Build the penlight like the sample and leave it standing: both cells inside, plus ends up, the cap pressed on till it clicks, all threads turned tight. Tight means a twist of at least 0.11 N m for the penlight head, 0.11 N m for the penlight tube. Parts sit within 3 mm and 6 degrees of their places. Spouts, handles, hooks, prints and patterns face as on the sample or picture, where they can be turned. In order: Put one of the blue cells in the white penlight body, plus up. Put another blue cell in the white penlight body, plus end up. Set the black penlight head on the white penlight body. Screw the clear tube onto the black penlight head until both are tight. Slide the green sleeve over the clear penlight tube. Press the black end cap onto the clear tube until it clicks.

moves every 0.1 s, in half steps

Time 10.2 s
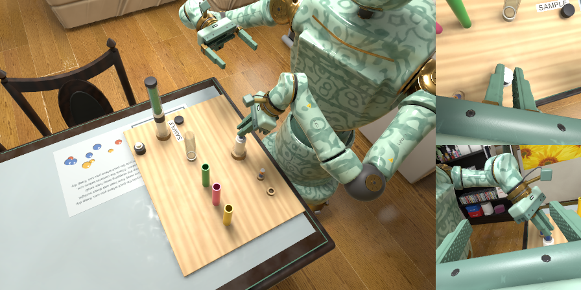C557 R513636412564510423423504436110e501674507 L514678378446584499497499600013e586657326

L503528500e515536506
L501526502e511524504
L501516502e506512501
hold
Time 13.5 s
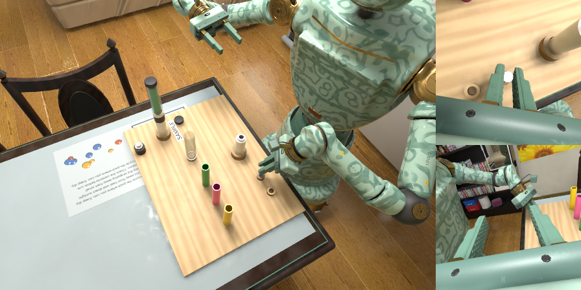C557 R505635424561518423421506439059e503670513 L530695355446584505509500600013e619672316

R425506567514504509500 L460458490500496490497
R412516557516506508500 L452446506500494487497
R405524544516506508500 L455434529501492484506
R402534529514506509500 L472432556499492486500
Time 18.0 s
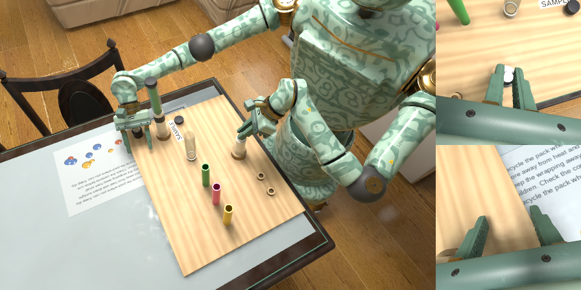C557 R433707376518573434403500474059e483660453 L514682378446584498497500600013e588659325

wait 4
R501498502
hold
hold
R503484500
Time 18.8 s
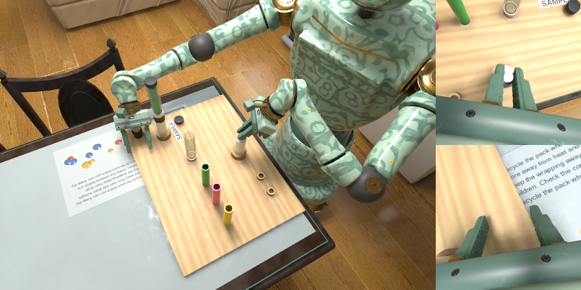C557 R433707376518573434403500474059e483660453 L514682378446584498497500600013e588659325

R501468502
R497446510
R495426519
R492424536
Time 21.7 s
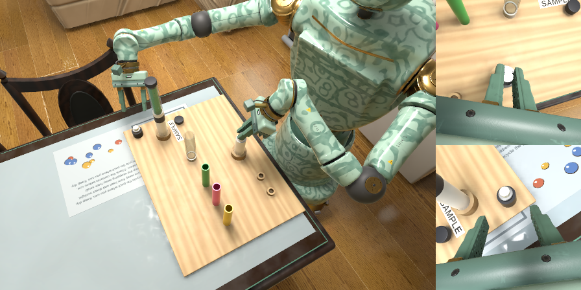C557 R426693410505578437400500492059e483659486 L514682378446584498497500600013e588659325

R493494606501500502500
R491500597
R495516556500500500500
R501534504
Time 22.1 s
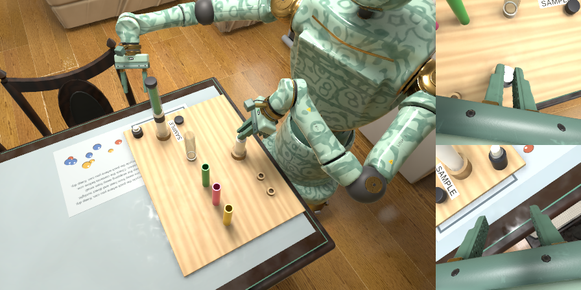C557 R424694429505578437400499492059e486656498 L514682378446584498497500600013e588659325

R505540451
R510534414
R511530399
R511526399
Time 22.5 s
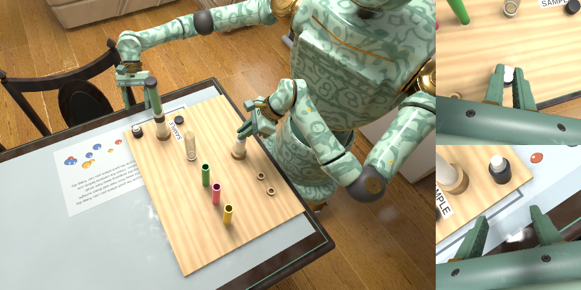C557 R426702413505578437400500492059e484661488 L514682378446584498497500600013e588659325

R510524404e496524425
R509520416
R507514440
R505508464
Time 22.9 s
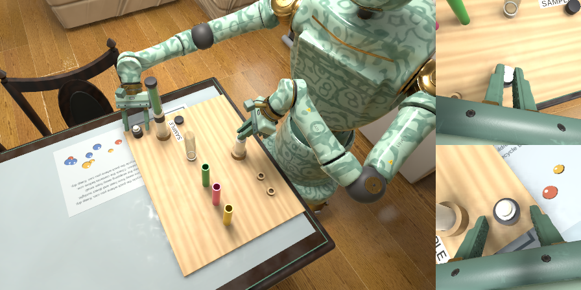C557 R428707395505578437400500492059e483665473 L514682378446584498497500600013e588659325

R502502483
hold
hold
hold
R501498502500500500471 L500500500498500501540
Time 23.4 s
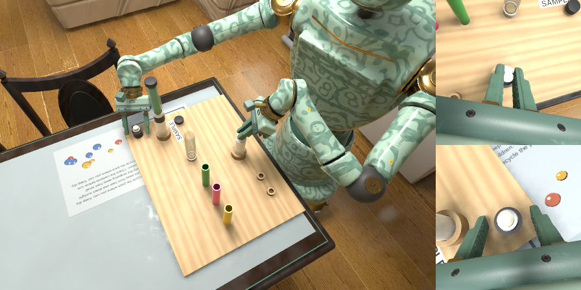C557 R428707393505578437400499492059e483665472 L514682378446584498497500600013e588659325

L500500500498500501540
L501498502500500500540
L503498500500500500514
hold
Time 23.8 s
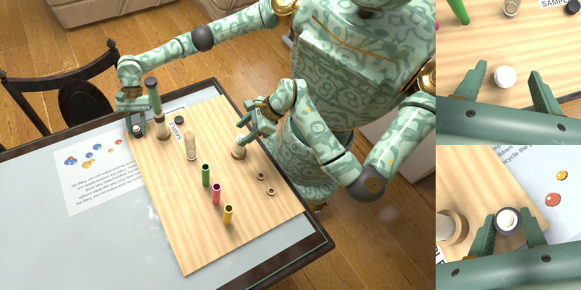C557 R428707393505578437400500492035e483665472 L514682378445584498497500600060e588659325

hold
R501494504 L504494502
R503486510500498500500 L510484500
R513478530500494500500 L516478501502504506500
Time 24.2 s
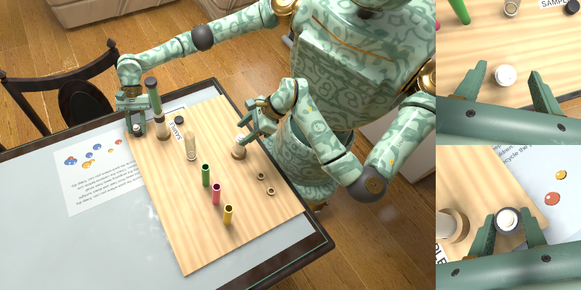C557 R428706394505578437400500491035e483664473 L515681378445584498497500600060e588658325

R528470554500490500500 L517482502504508515500e529522488
R548462566503486500500 L517490499505510524500e546544488
R570458565503484500500 L519500498505510529500e562556488
R588458553502482499500 L520506497504510532500
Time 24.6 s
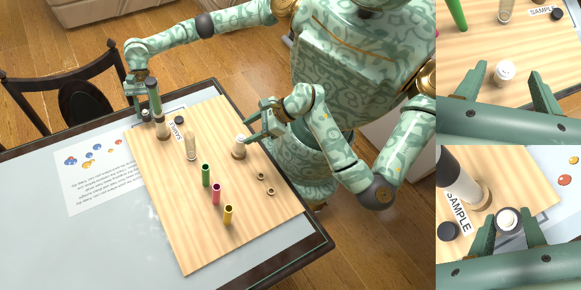C557 R438699407510579439402499483035e486663490 L519679377433574505504497600060e597666322

R597460539502482499500 L520510497504510532500
R602462525502482499500 L518512497504510532500
R605464516500482497500 L518514497504510532500
R608466506500482497500e517484542 L518516497504510532500
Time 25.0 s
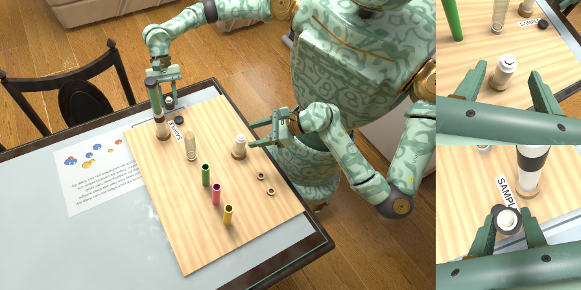C557 R459691414517579442405499470035e490657506 L523682377418555513512495599060e615677320

R609466498500482497500e513490528 L515516496503510533500
R609468488499482498500 L513516498504508535500
R607470479499482498500 L512518499504508535500
R604472469499482498500 L509518498503508533500
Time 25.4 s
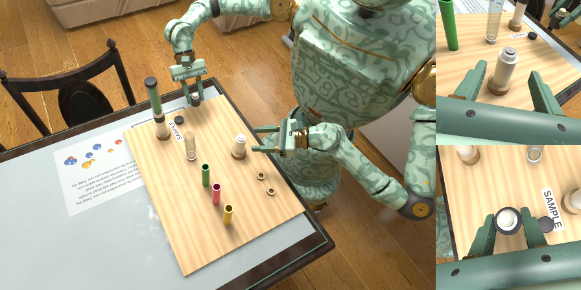C557 R483684412525579445409499458035e492656510 L525686376407533519519497598060e633683322

R601474458499484498500 L504516499502506529500
R594476446499484498500 L503512500501504524500
R583478434498482497500 L500508503501502517500
R568480424498484497500 L498506501502502509500
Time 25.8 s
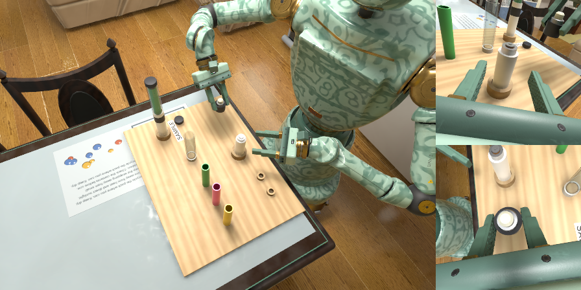C557 R503679400533579448415500447035e488662497 L526689376404516522523500597060e642688328

R548486418496486498500
R528492428497488500500
R512496450497492500500 L501498502
R502496473e499510468
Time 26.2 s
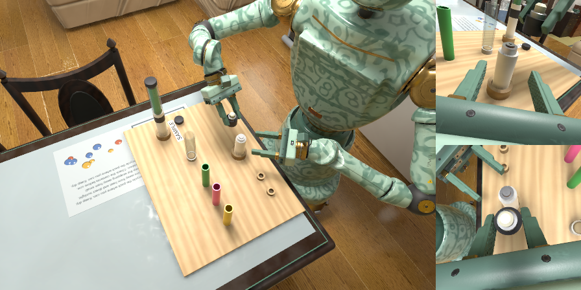C557 R511677385538578450421500439035e485665479 L526689375404514523523500597060e642688328

hold
R500498500500500500500
R501500502
hold
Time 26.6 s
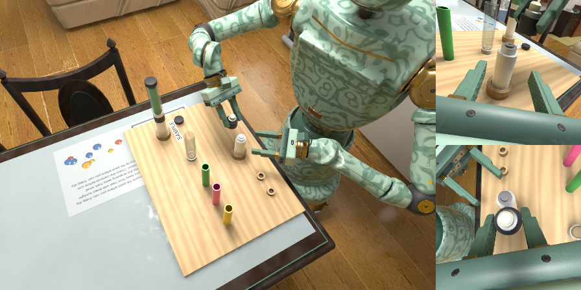C557 R511677384538578450421499439035e485666477 L526689376404514523523500597060e642688328

R500500500
hold
R500498500
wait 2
R507500492
R517502482
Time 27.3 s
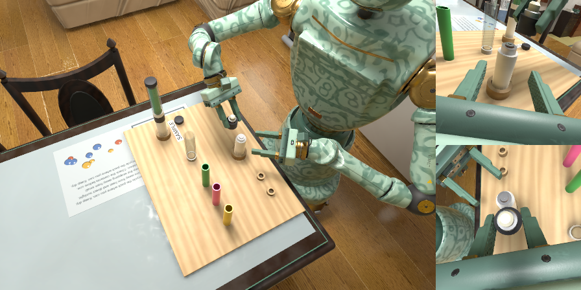C557 R511677383538578450421500439035e485666476 L526689376404514523523500597060e642688328

R528504471
R533506465
R529508468
R521512479
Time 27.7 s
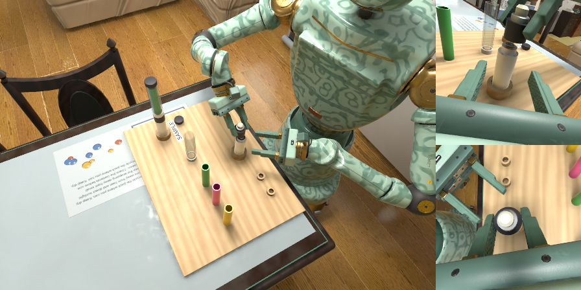C557 R517679376538578450421500439035e485668468 L526689375404514523523500597060e642688328

R510512490
R502512499
R501510502
R501508502
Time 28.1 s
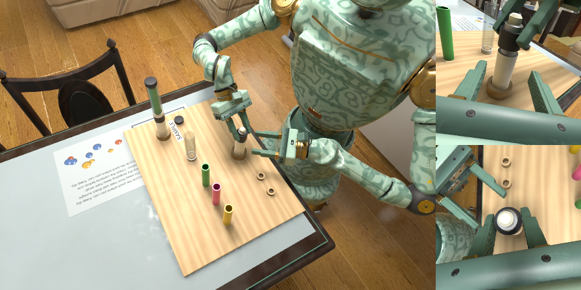C557 R518681375538578450421499439035e486670468 L526689376404514523523500597060e642688328

hold
hold
R500502500
R501498502
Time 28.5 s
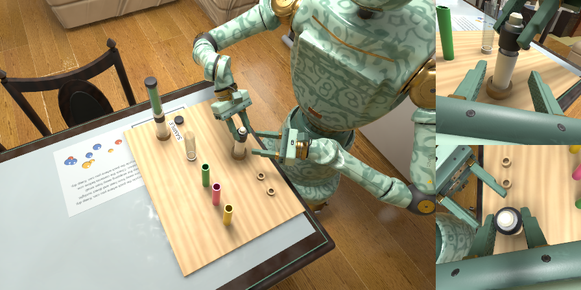C557 R518681375538578450421500439035e486670468 L526689376404514523523500597060e642688328

hold
hold
R500502500
R500506500
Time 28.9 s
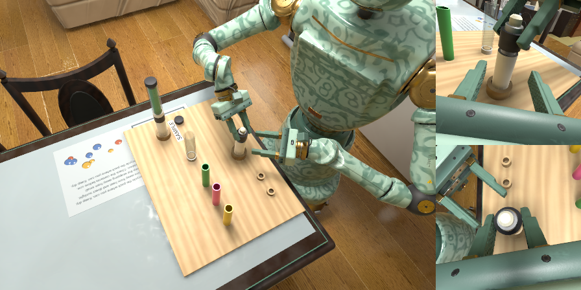C557 R518682375538578450421499439035e486670468 L526689376404514523523500597060e642688328

hold
R501502502
hold
hold
R500498500
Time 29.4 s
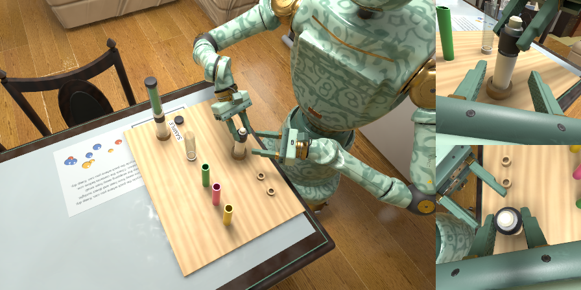C557 R519682375538578450421499439035e486670468 L526689376404514523523500597060e642688328

hold
hold
hold
R501500502500500500521 L494504502498500501496
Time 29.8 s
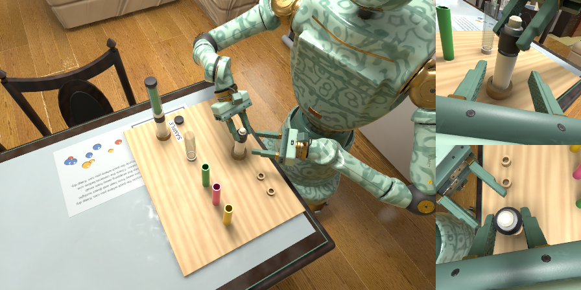C557 R518682375538578450421499439035e486670468 L526689376404514523523500597060e642688328

R501498502 L485510504
R496490508 L471520505
R491480512501498502500 L461530505
R487468512501488512500 L453526508
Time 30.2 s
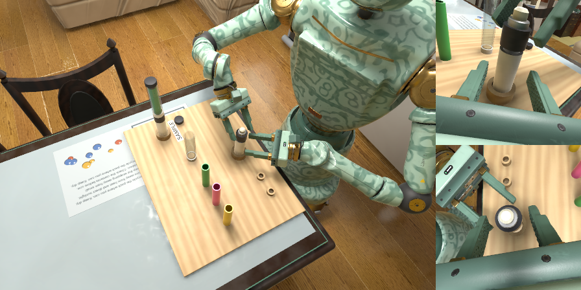C557 R517680377538578450421499439056e485669469 L519693376404514523523500597056e637691330

R487460512503478520500 L452520509
R480452510503472528500 L463512508
R473452508505468529500 L479504506
R466456505506466528500 L492500503
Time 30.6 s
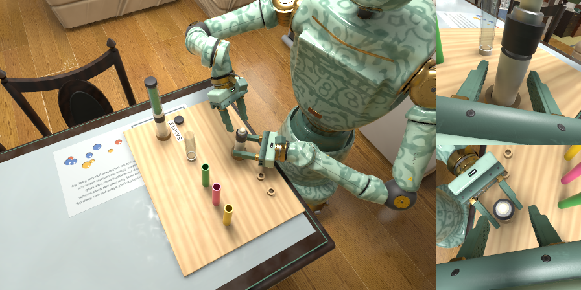C557 R513671379531586459436487424056e480656464 L511696378404514523523500597056e630693333

R457460503506466528500 L498500501
R450468498508466527500
R447478493509464526500
R443488491509464526500
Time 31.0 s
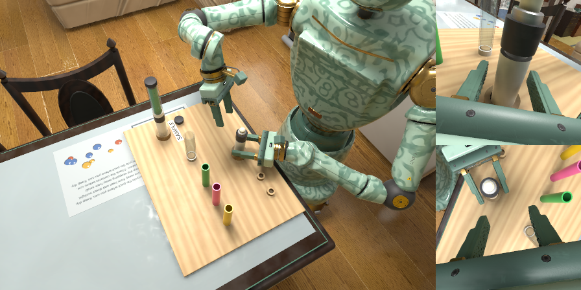C557 R502664378522593472462482409056e477641460 L511696378404514523523500597056e629693333

R442494489510464523500
R443500488511462522500 L500500500501500502500
R443508488511462522500
R445514487511462522500
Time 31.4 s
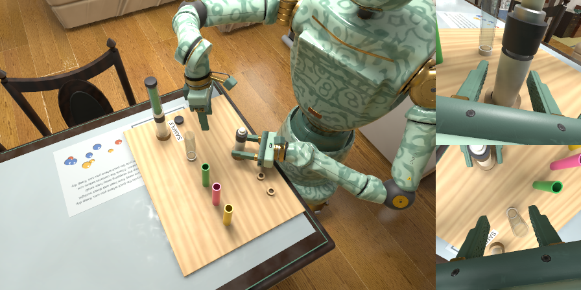C557 R489664375512598485493486401056e477630454 L511697378404513523523500597056e630693334

R448518487513462520500
R453524488513464518500
R463528491512468513500
R478524494510476510500 L501498502
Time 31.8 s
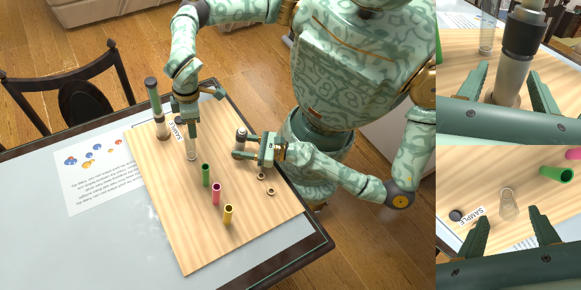C557 R478670373503600497521497402056e479625447 L511697378404513523523500597056e630693334

R490516497505486506500
R498506501502494503500
R501502502
hold
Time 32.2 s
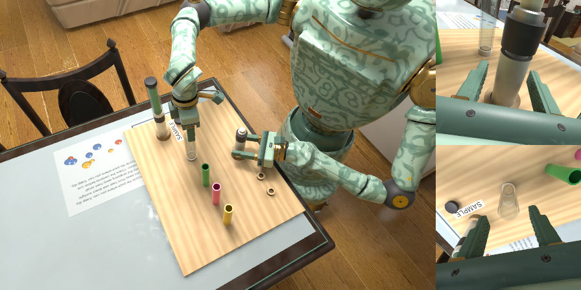C557 R477672372500600500527500404056e479625445 L511696378404513523523500597056e630693334

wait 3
R501498502
hold
hold
R500510500 L501498502500500500469
R498522501
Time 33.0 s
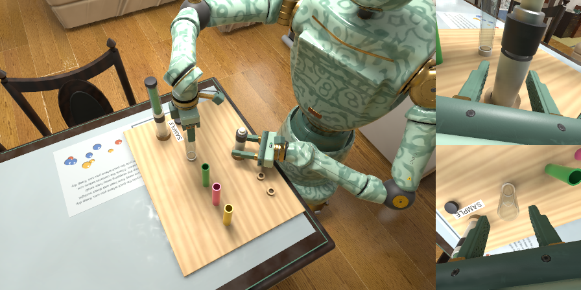C557 R477673372500600500527500404056e479625445 L511696378404513523523500597038e630693334

R498538501e498530501 L500500500
R500548500
R500542500
R501526502
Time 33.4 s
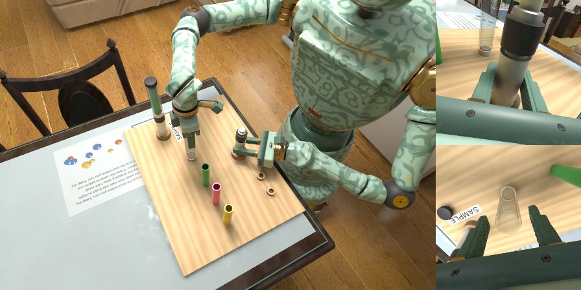C557 R477682372500600500527500404056e479631445 L511696378404513523523500597033e630693334

R501512502
hold
hold
hold
R500498500500500500473
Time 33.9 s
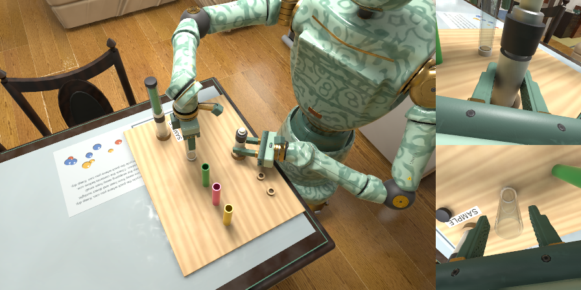C557 R477684372500600500527500404056e479632445 L511696378404513523523500597033e630693334

hold
hold
hold
R501492502500498500500
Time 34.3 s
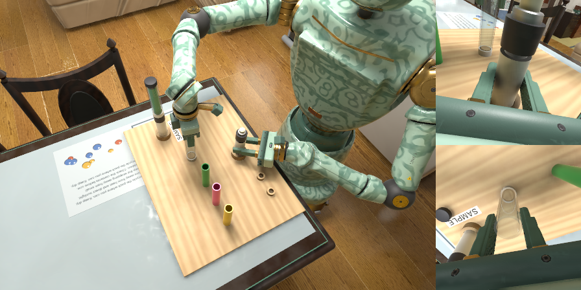C557 R477683372500600500527500404033e479632445 L511696378404513523523500597033e630693334

R501482502500494500500
R506464501500488500500
R516444501500478500500
R530432503500470500500
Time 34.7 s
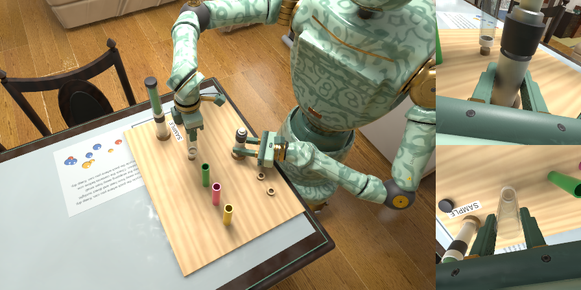C557 R479674373500600500539500408033e479627445 L511696378404513523523500597033e630693334

R545430503500466500500
R556432505500464500500
R560436507502464499500
R563438507502464499500e508466494
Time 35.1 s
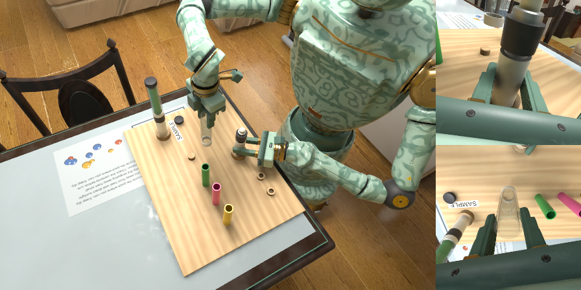C557 R491660374499600500563501422033e480617445 L511696378404513523523500597033e630693334

R566442505500464500500
R569444505499462498500
R572446508499462498500
R572452508500466500500
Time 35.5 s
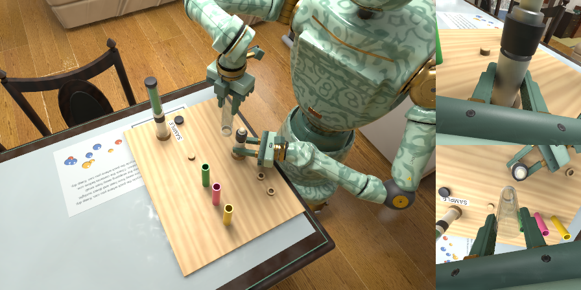C557 R506648376499600500582500443033e483610443 L511696378404513523523500597033e629693334

R568460506502468499500
R555476503502474499500
R535496503500482500500
R518504504500490500500
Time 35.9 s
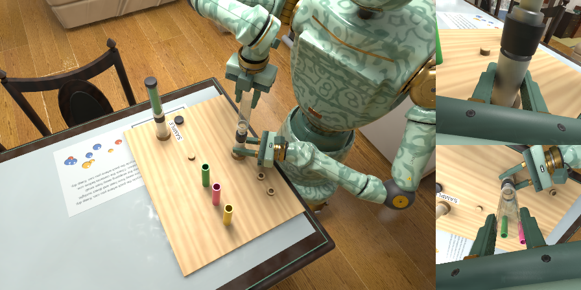C557 R517644376499600500591501458033e485606440 L511696378404513523523500597033e629693334

hold
hold
hold
R498508501
R496518505
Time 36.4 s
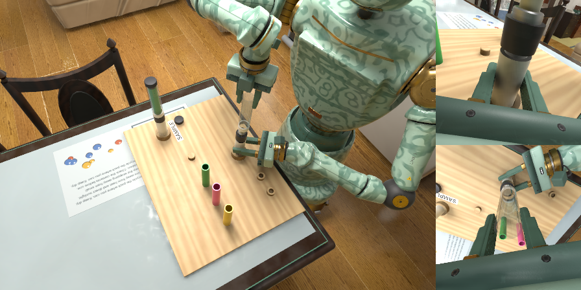C557 R517645377500600501591501459033e485606440 L511696378404513523523500597033e629693334

R498522504
R500522503
R500518500
R500512500
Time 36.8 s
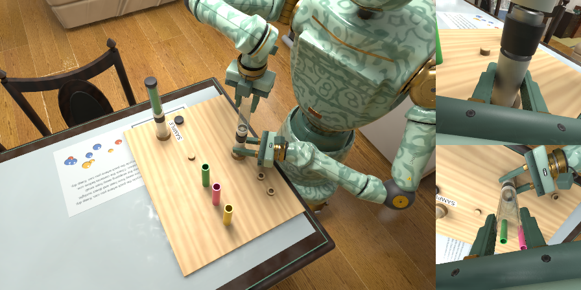C557 R516650377500600501591500459033e484609440 L511696378404513523523500597033e629693334

hold
hold
R500500500500508500500
R500502500500544500500
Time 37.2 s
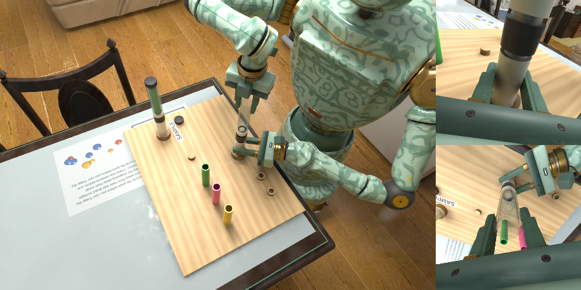C557 R516651377500600501590501456033e484610440 L511696378404513523523500597033e629693334

R500502500500582500500
R501502502500600500500
R500502500500604500500
R500502500500604500500
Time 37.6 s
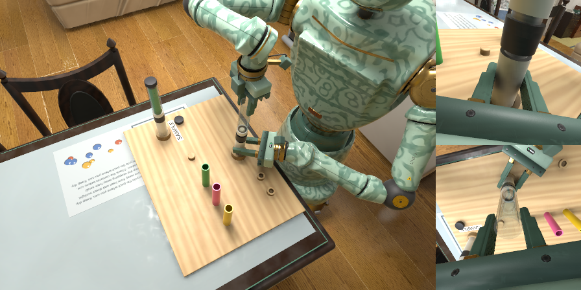C557 R517651377500600501541501409033e483613440 L511696378404513523523500597033e629693334

R498504501500604500500
R500502503500604500500
R501502502500604500500
R500502500500606500500
